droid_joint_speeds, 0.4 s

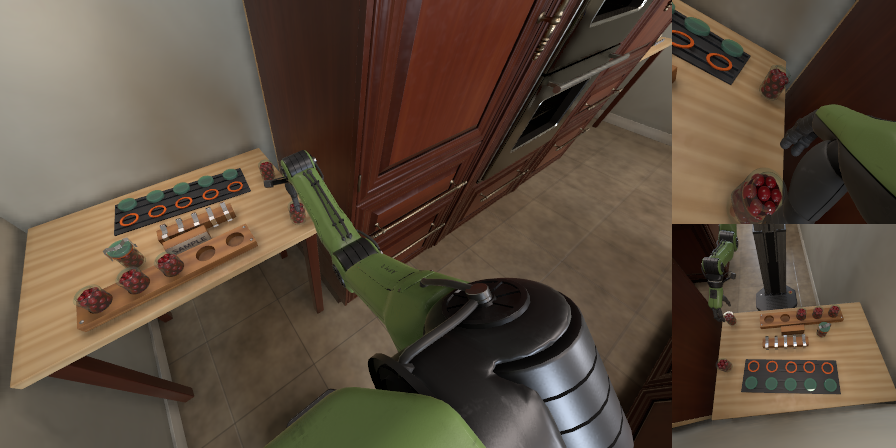R joints 39 10 69 -72 13, 684 -270 113, -1 0 -100, 95 -30 -1, 85, tips 15 -4 125, 24 96 125, 7 97 125, -10 41 65. Torso joints 808. Base. Camera 113 -44 698, 52 -36 -77, -57 -82 0

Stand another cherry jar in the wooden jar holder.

[-0.04, -0.01, -0.10, 0.13, 0.01, 0.21, 0.001, 0.009, 0.000, -0.002, -0.013, 0.000, 0.000, -0.013, 0.000, 0.000, 0.000, 0.000, 0.000, 0.000, 0.000, 0.000]
